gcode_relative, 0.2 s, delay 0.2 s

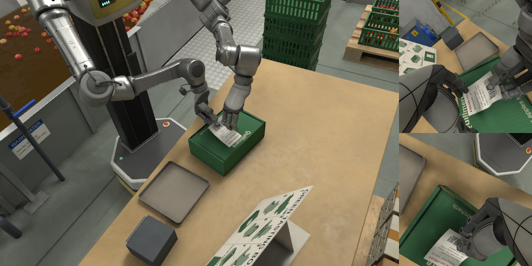R 633 -8 925, 85 2 -53, -53 -1 -85, 0, tips 17 42 134, 25 53 135, 6 55 135, -11 51 132. L 694 32 977, -4 18 -98, -22 96 18, 69, tips 12 -8 134, 25 -93 135, 6 -94 135, -11 -94 132. Base. Camera 1226 -573 1812, -52 41 -75, 70 70 -10

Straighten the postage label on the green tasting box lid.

T1 G91 G1 X-1.2 Y1.1 Z-0.9
T2 G91 G1 X-0.4 Y0.0 Z-6.0 A0.0 B0.0 C0.0 S69.9
